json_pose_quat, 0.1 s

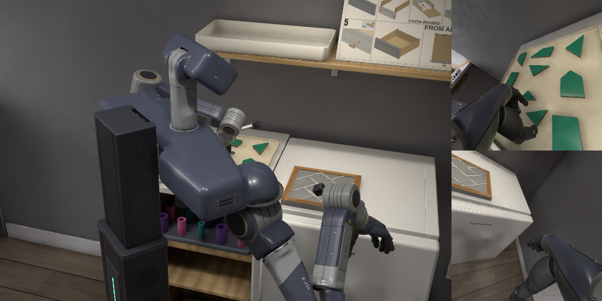R 383 -270 946, 0 0 -100, 100 0 0, 96, tips 15 -12 123, 21 106 124, 4 106 125, -13 107 122, -28 104 102. L 370 378 901, 0 0 -100, -11 -99 0, 29, tips 14 -17 124, 15 -77 125, 6 -43 74, -10 -40 66, -21 -39 60. Base. Camera -509 -1020 1808, 48 75 -46, 84 -54 1
{"right": {"position": [0.383, -0.270, 0.946], "rotation": [0.002, -0.708, -0.706, 0.000], "gripper": 0.096, "thumb": [0.015, -0.012, 0.123], "index": [0.021, 0.106, 0.124], "middle": [0.004, 0.106, 0.125], "ring": [-0.013, 0.107, 0.122], "little": [-0.028, 0.104, 0.102]}, "left": {"position": [0.370, 0.378, 0.901], "rotation": [0.000, -0.998, 0.056, 0.001], "gripper": 0.029, "thumb": [0.014, -0.017, 0.124], "index": [0.015, -0.077, 0.125], "middle": [0.006, -0.043, 0.074], "ring": [-0.010, -0.040, 0.066], "little": [-0.021, -0.039, 0.060]}, "base": [0.000, 0.000, 0.000]}

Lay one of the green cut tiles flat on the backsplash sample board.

{"right": {"position": [0.382, -0.270, 0.947], "rotation": [0.001, -0.708, -0.707, -0.001]}, "left": {"position": [0.372, 0.378, 0.900], "rotation": [0.000, -0.999, 0.053, 0.000], "thumb": [0.015, -0.017, 0.124], "middle": [0.006, -0.044, 0.075], "ring": [-0.009, -0.040, 0.066]}}
